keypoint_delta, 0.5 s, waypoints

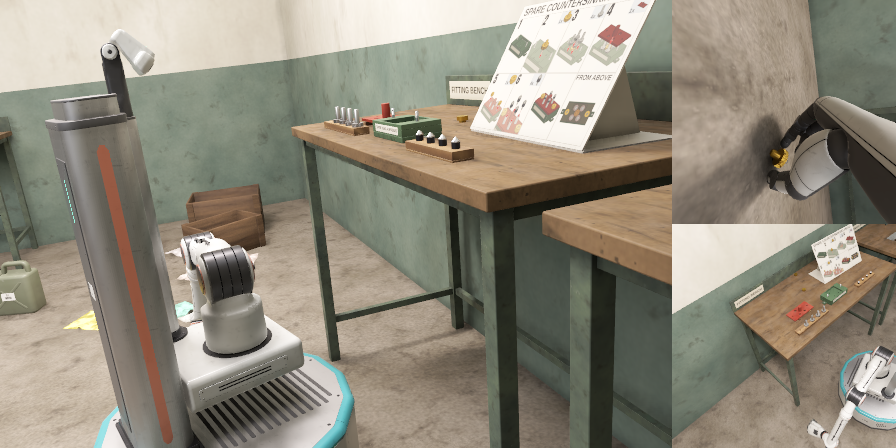R -367 1035 1835, 47 80 -37, 64 -3 76, 28, tips 22 32 177, 22 101 178, 9 62 105, -14 57 94, -30 56 84. Base. Camera 1058, -3 28 96, 99 11 0

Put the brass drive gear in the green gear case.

R500500500508499510492500491t499509500i499491500m500500500r500500500l500500500 B500500500
